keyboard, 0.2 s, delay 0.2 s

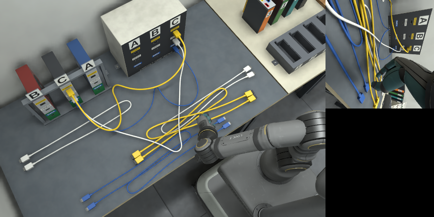R 179 1078 388, 55 77 32, -50 0 87, 6, tips 13 26 104, 13 53 105, 6 36 62. Base. Camera 1127, 0 92 38, 100 0 0

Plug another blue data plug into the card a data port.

> d6 f12 w3 x6 thumb 3 20 -9 index 4 -19 -9 middle 1 0 -4
